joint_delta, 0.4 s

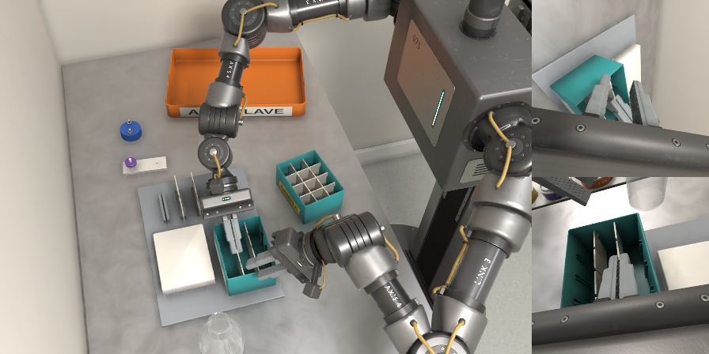R joints 86 8 -118 78 -4 18 -100, 559 132 76, -3 84 -53, 100 4 0, 1. L joints 56 47 -55 135 -78 -54 36, 530 223 128, 74 -23 -63, 55 -34 77, 28. Torso joints 700. Camera 657 810 1174, -15 -61 -78, -97 23 0

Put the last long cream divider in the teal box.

R492498497492503502494499 L500500500500499500500500
